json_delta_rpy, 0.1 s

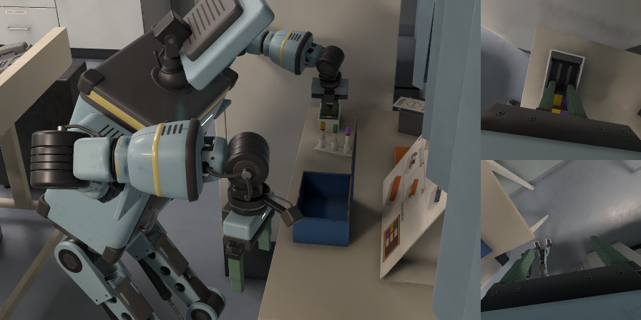R 479 -411 303, 0 0 -100, 0 -100 0, 110. L 288 668 49, -8 30 -95, 97 24 0, 23. Base. Camera 873 -1289 1085, -36 78 -51, 92 40 -4

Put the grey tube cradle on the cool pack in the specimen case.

{"left": {"position": {"x": 0.1, "y": 0.7, "z": -5.0}, "grip": 0.18}}
